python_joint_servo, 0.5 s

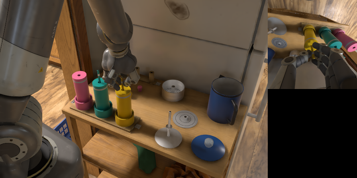R joints 39 20 48 133 -20 18 -87, 517 87 216, 29 20 -94, -23 96 14, 3, tips 0 -13 176, 30 8 177, 0 13 179, -30 9 178. Torso joints 852. Base. Camera -95 -447 823, 61 48 -62, 60 -80 -3
arm.servo_j([0.681, 0.347, 0.832, 2.325, -0.358, 0.312, -1.521])
arm.gripper.move(0.003)
arm.move_thumb(0.000, -0.013, 0.176)
arm.move_index(0.030, 0.008, 0.177)
arm.move_middle(0.000, 0.013, 0.179)
arm.move_ring(-0.030, 0.009, 0.178)
torso.move(0.852)
base.move(0.000, 0.000, 0.000)

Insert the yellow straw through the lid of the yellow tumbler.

arm.servo_j([0.682, 0.342, 0.833, 2.327, -0.356, 0.314, -1.522])
arm.gripper.move(0.001)
arm.move_index(0.030, 0.009, 0.178)
